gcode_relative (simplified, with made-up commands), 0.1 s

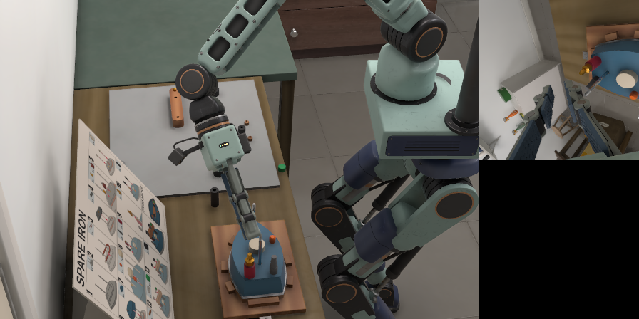R 389 456 967, -34 67 -66, 14 -66 -74, 22. Base. Camera 420 1418 1988, -1 -75 -66, -100 1 1

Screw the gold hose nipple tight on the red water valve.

G91 G1 X0.2 Y0.1 Z-2.5 A-1.0 B-4.1 C3.4 S21.5
